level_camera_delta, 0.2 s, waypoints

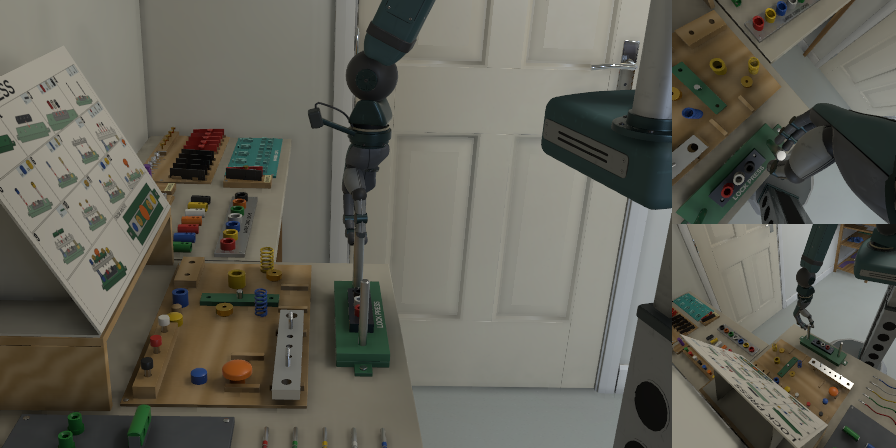R 46 448 1087, 6 80 -60, -7 60 79, 25, tips 15 26 124, 24 67 125, 6 67 125. Base. Camera 558, 1 37 93, 100 -3 0

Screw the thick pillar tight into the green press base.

R499500499500443500499t500500500i501499499m500499500 B500500500
